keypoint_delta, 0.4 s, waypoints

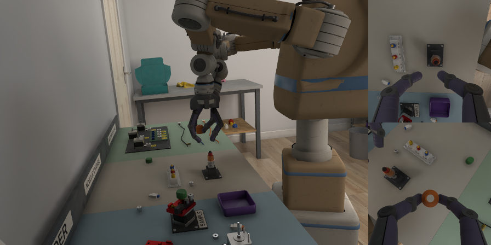R 37 302 1068, -37 87 -32, -65 1 76, 21, tips 0 -19 144, 0 19 145. L 46 292 922, -4 100 0, 99 4 14, 27, tips 0 22 146, 0 -21 147. Base. Camera 426, -2 25 97, 100 8 0

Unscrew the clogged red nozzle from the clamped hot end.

R500501501489500512508500490t500535479i500449463 L509553509512499499502501502t500500500i500500500 B500500500
